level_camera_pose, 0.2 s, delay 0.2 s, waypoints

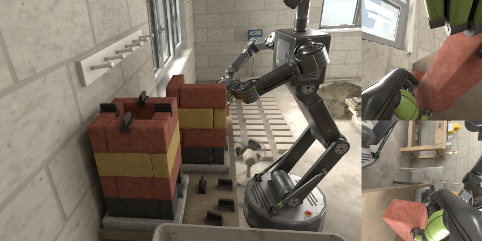R 235 682 1607, -63 69 -35, 48 -1 -88, 31, tips 16 16 125, 16 79 126, 6 45 63, -10 43 56, -22 42 51. L 105 686 1532, -40 89 -23, 49 0 -87, 31, tips 15 -14 125, 14 -78 125, 7 -44 64, -10 -41 57, -21 -40 52. Base. Camera 813, -3 44 90, 100 7 0
R559671652437569465548499412031t500500500i500500500m500500500r500500500l500500500 L526672633460589477549500413031t500500500i500500500m500500500r500500500l500500500 B500500500

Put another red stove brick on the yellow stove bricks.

R559665652436569465547499412016t498531492i502471493r500499500l501499501 L526667633460589477549500413016t501469492i504531492m500499500r500498499l500499499
